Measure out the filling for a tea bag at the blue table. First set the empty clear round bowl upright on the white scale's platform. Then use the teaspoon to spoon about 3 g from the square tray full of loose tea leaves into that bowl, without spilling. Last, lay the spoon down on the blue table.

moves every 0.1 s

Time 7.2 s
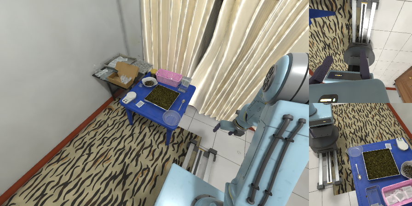C550 R605652321498600504598502479072e570533290

hold
B501500503
B505500512
B509500525
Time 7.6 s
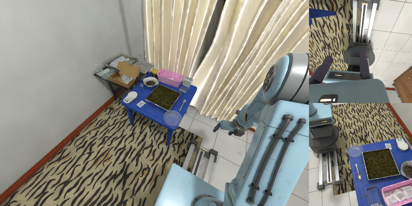C550 R605652321498600504598502479072e571533290

B514500538
B518499549
B522498558
B525498566
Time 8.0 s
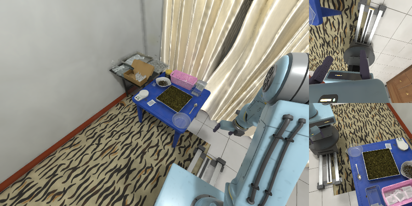C550 R605652321498600504598502479072e571533289

B527496572
B528494576
B528492576
B528491577
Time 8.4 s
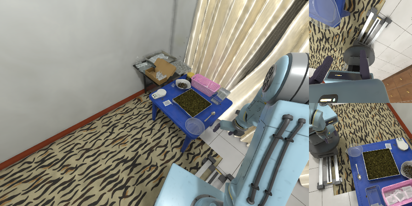C550 R605652321498600504598502479072e570533290

B527490574
B524489570
B521488563
B517489555
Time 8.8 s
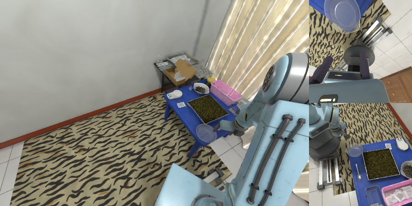C550 R605652321498600504598502479072e570533290

B514491545
B510493534
B506495521
hold
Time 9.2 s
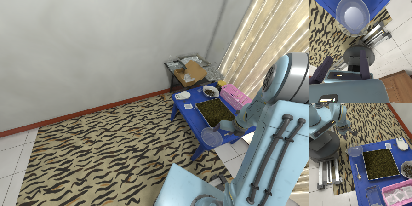C550 R605652321498600504598502479072e570533290

hold
hold
R503505500505502501460 B501500501
R507510499509504502460e523500494
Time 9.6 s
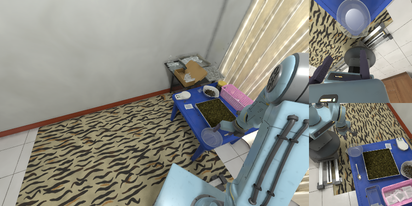C550 R606654321498600508597504477070e572533290

R510512498511505503460e530501491
R509511498512505503465e534502488
R510511498512505503500e539502484
R509510498511505502500e541504481
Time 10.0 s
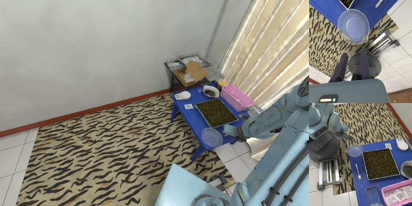C550 R610658320495597525595513471031e586534285

R509509499510505502500e542505479
R508508499509504502500e539507480
R507508499509504502500e530508487
R507508498509504502500e519509496
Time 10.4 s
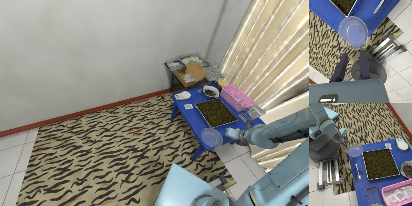C550 R613662319494593536593519468031e602537278

R508509498509504501500
R508508499509504501500
R508509499509504501500
R512517500513505503500
